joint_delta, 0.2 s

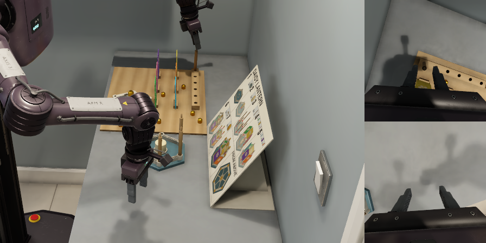R joints 65 45 -86 86 -75 -16 140, 481 -230 96, -1 0 -100, -19 -98 0, 64. L joints 76 72 -97 60 -56 2 106, 510 615 151, 24 11 -97, 42 -91 0, 34. Torso joints 849. Base. Camera 768 -1345 1123, -12 82 -57, 98 18 4

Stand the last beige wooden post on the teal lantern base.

L455466496449544521500500
